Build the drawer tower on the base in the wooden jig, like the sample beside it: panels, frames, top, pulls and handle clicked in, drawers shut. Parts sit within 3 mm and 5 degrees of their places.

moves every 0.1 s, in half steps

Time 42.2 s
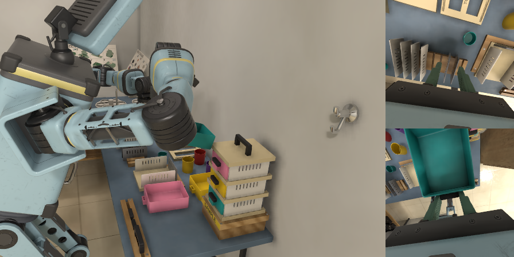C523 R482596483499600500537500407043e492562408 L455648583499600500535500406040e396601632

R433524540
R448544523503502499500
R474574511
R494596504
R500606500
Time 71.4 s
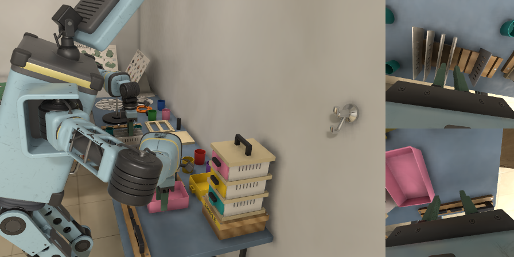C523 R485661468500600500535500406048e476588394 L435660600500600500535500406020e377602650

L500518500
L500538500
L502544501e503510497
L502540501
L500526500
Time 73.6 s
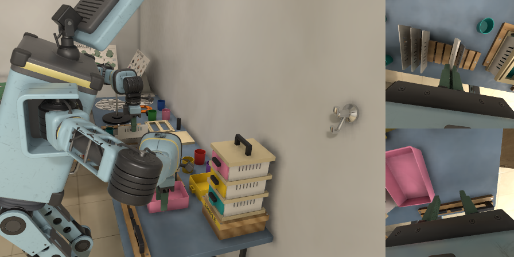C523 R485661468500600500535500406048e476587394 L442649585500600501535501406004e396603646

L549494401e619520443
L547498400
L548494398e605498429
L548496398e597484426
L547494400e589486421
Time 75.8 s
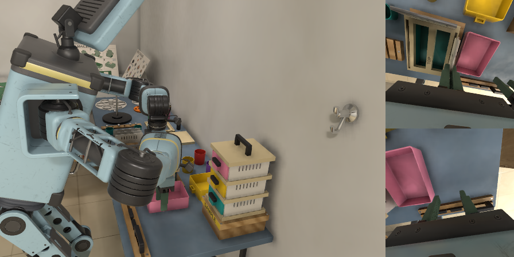C523 R485661468500600500535500406048e476588394 L475647520500600501535501406004e449604591

L513520505
L506524502e497502501
L502524501
L500520500
L498518499
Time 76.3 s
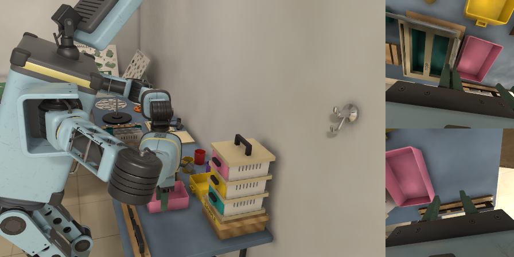C523 R485661468500600500535500406048e476587394 L477652521501600501535501406004e448605591

L498518499
hold
hold
L498510499500500500516
L498502499
hold
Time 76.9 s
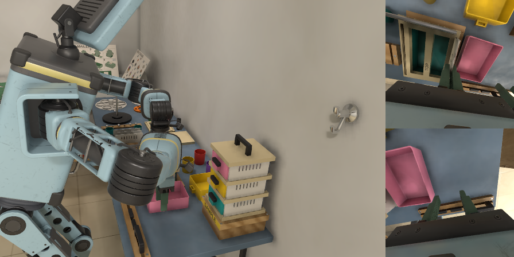C523 R485661468500600500535500406048e476588394 L477652521500600501535501406004e448605591

hold
hold
hold
hold
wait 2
L500482500
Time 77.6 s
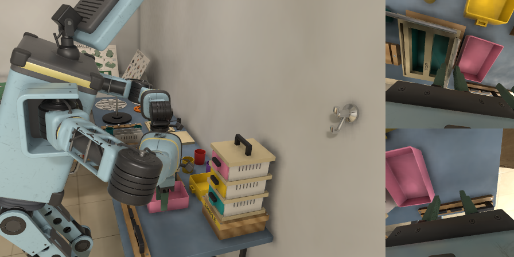C523 R485661468500600500535500406048e476587394 L477653521501600501535501406020e448605591

L500464500
L498450506
L491448518e504458519
L480468541e493456547
L467496564e478480569
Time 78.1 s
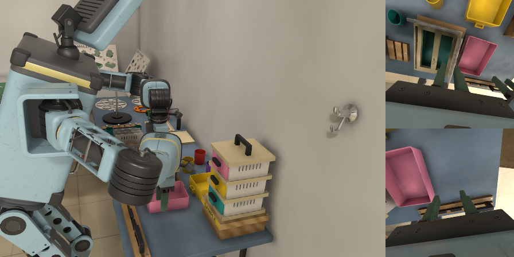C523 R485661468500600500535500406048e476587394 L475642525501600501535501406020e448597596

L457514582
L452520591
L450522594
L450522596
L450522596
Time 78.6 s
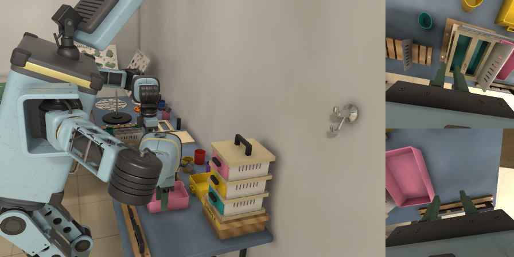C523 R485661468500600500535500406048e476587394 L462647550501600501535500406020e434600621

L450522594e420500580
L449522594
L449522594
L450524596
L450522596
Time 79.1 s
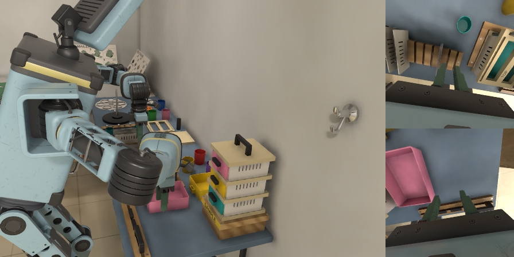C523 R485661468500600500535500406048e476587394 L449653576501600500535500406020e408600641

L450522596
L450522594
L451522593
L454520585
L467514564502500501500
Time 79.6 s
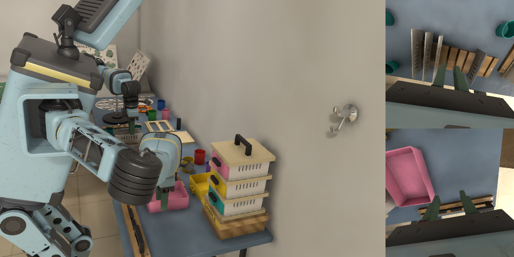C523 R485661468500600500535500406048e476587394 L435659601501600500535500406020e377597651

L480508541
L490504520
L496502509
L499502504
hold
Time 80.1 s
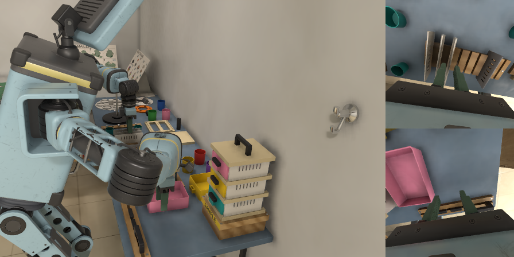C523 R485661468500600500535500406048e476587394 L432660607500600500535500406020e371595652

hold
hold
hold
L500518500
L500536500
L500544500
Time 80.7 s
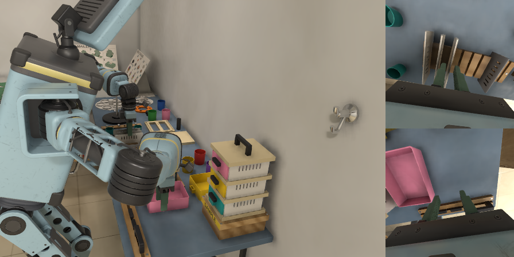C523 R485661468500600500535500406048e476587394 L432665607500600501535500406020e371596651

L500540500
L500526500
L498512499
hold
L500500500
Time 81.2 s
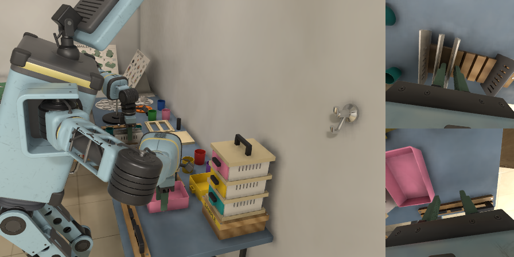C523 R485661468500600500535500406048e476587394 L432670607500600501535500406020e372599651

L502500501500500500480
hold
hold
hold
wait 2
L500482500
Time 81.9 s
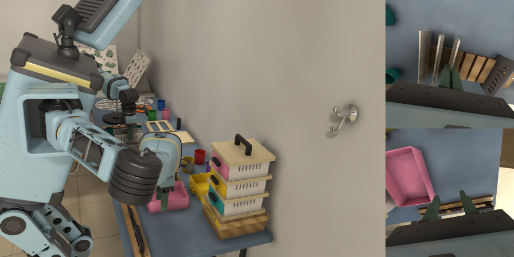C523 R485661468500600500535500406048e476587394 L433670607500600501535500406004e372599651

L501460498
L505440487
L513430471
L529440447e565494497
L540460423
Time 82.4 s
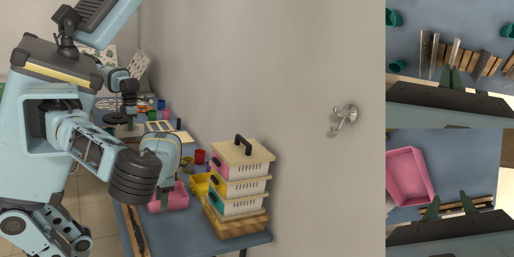C523 R485661468500600500535500406048e476588394 L435655601500600501535500406004e378596651

L548476409
L550484404
L551486402
L551486402e615510446
L551486402e610504438
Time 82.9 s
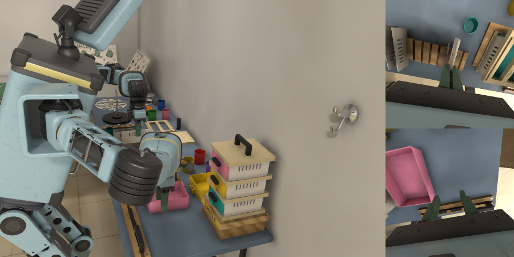C523 R485661468500600500535500406048e476588394 L449650575500600501535501406004e410601640

L551486402e602504430
L548486403e593504427
L545486410e580500426
L534490434e554498444
L520494459
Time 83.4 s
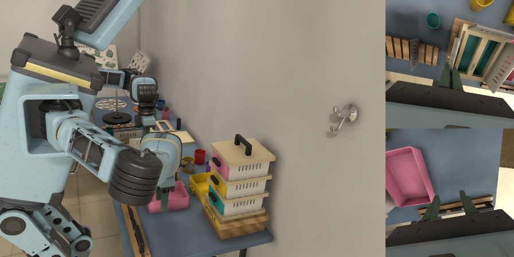C523 R485661468500600500535500406048e476588394 L461646551500600502535502406004e433601621

L510496480
L505500491
hold
hold
hold
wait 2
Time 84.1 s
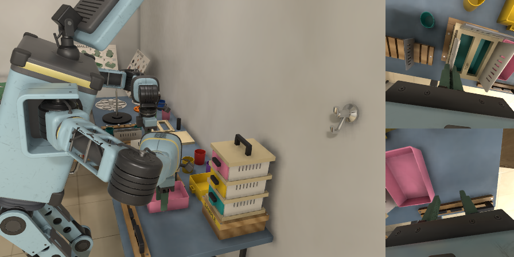C523 R485661468500600500535500406048e476587394 L462646548500600501535501406004e435601619

L509504504
L521510508
L521518508
L513522505
L506522502
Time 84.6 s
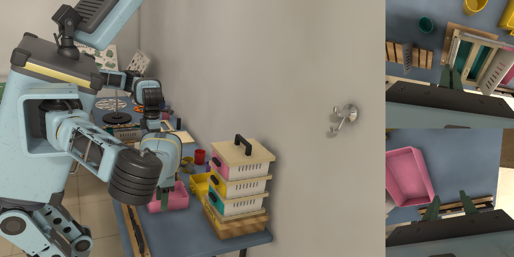C523 R485661468500600500535500406048e476587394 L466650549500600501535501406004e435602619

L502522501
L500520500
L500518500
L500518500
hold
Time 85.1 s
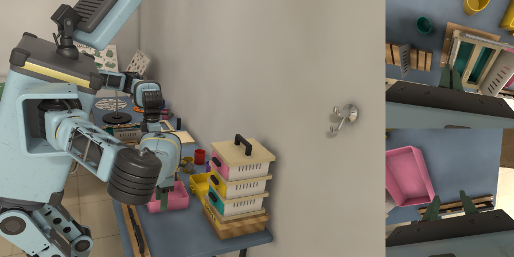C523 R485661468500600500535500406048e476587394 L466652550500600501535501406004e434604619

hold
hold
L500510500500500500516
L500502500
L500498500
hold
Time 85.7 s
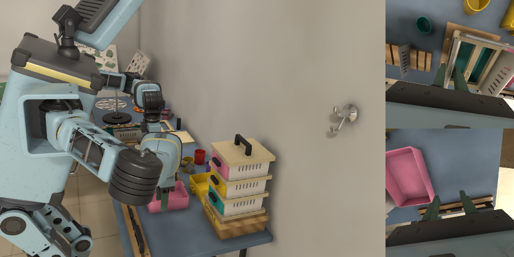C523 R485661468500600500535500406048e476588394 L467652550500600501535501406020e434604619

hold
hold
hold
L501484498
L500466500
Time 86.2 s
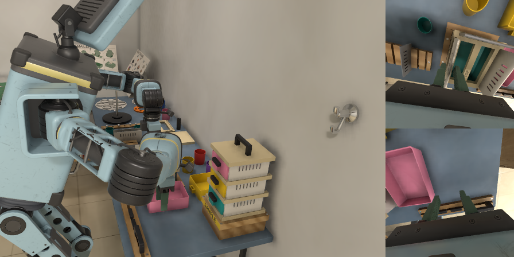C523 R485661468500600500535500406048e476587394 L466650549500600501535501406020e435603619

L500456506500498500500
L501456515
L501472520499494502500
L501492526500488500520
L501504548500480500500e472494534
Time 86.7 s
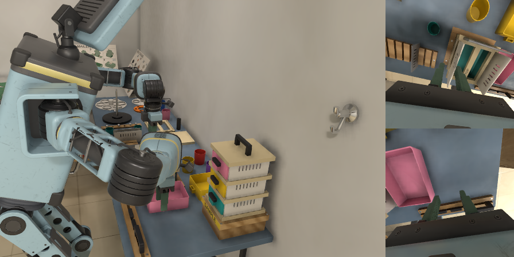C523 R485661468500600500535500406048e476587394 L466643555500600501541501409034e433599622

L500506571500472500500
L499508590500468500500
L498512600500464500500
L499512603500462500500
L499512603500464500500
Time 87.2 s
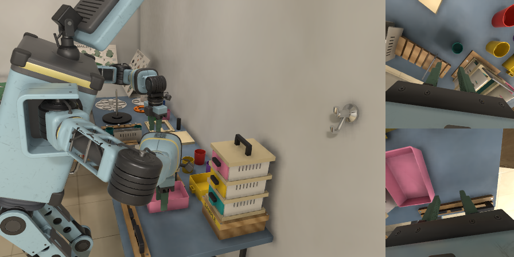C523 R485661468500600500535500406048e476588394 L466645580500600500568500427040e418599636

L499512603502464501500
L498510604502462501500e439488534
L499510603500464500500
L499510603500464500500
L499512603500462500500
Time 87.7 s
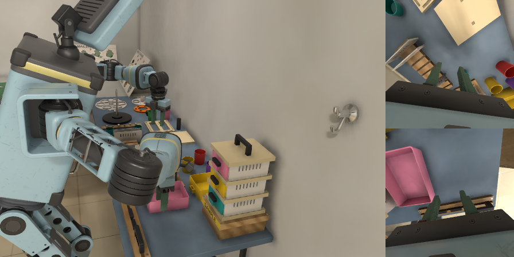C523 R485661468500600500535500406048e476587394 L466648608500600500589500455040e401597645

L499512603500462500500
L501510603502464501500
L499510603502464501500
L499512603500464500500e476490508
L499512603500464500500
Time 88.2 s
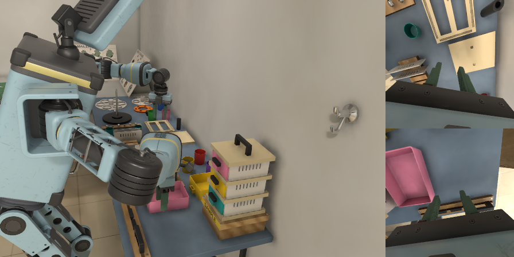C523 R485661468500600500535500406048e476587394 L467651636500600499599500488040e391596649

L499510603502462501500
L500512601502462501500
L501510597501466498500
L500508588501468498500
L499506564502472501500
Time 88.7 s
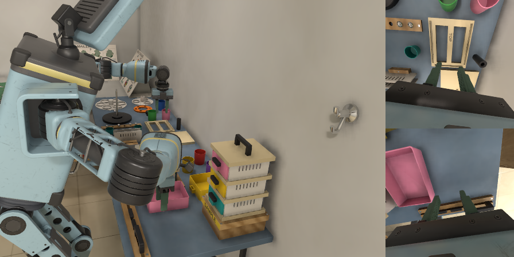C523 R485661468500600500535500406048e476587394 L467653662500600499598500522040e390596649

L500508539502476501500
L501516530501484498500
L500528532500490500500
L500536523500492500500
L500536511502494501500
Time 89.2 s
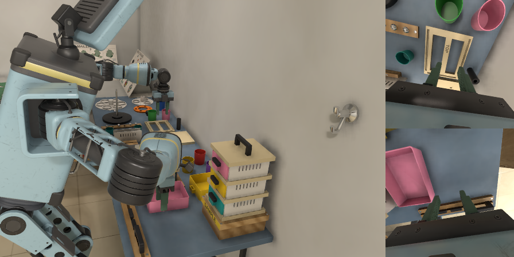C523 R485661468500600500535500406048e476587394 L467660670500600499594500534040e393599648

L500522504
hold
hold
hold
B496502500
B487509500
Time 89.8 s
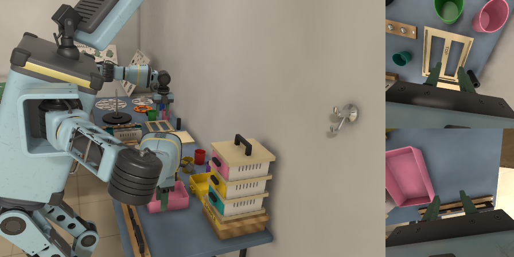C523 R485661468500600500535500406048e476587394 L467661670500600500594500534040e393600647

B475517499
B468522499
B469521499
B478514500
L508502497500500500500
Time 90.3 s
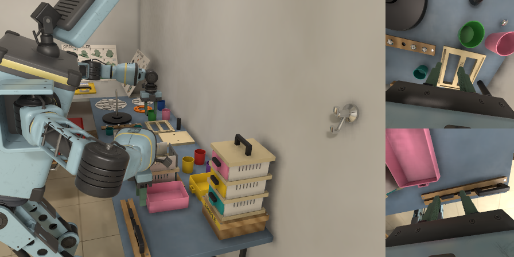C523 R467660472500600500534500406048e459587397 L449661674501600500594499534040e377600651

L510502497
hold
hold
hold
hold
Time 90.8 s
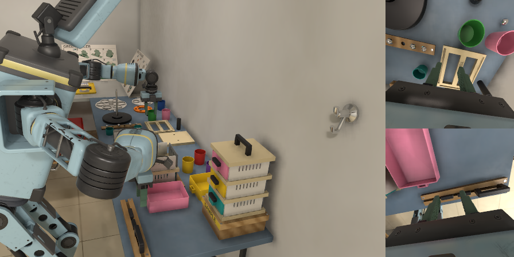C523 R468661472500600500534500406048e459587397 L450661674500600500594500534040e377600651

hold
R483518500
R463532501
R458534503
R464530503
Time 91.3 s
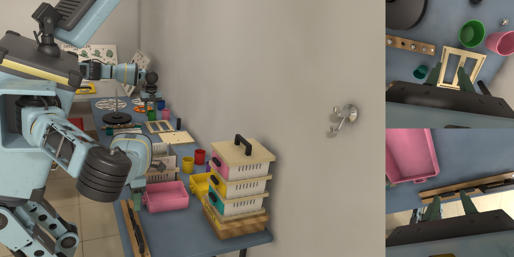C523 R462666472500600500534500406048e459590398 L450661674500600500594500534040e377600651

R476522501
R487512499
R496504500501500498500
hold
hold
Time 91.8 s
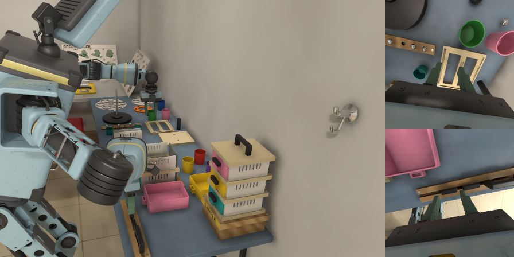C523 R458669472501600500534500406048e459592398 L450661674500600500594500534040e377600651

hold
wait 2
R501514498
R500526500
R498532499
R498530499
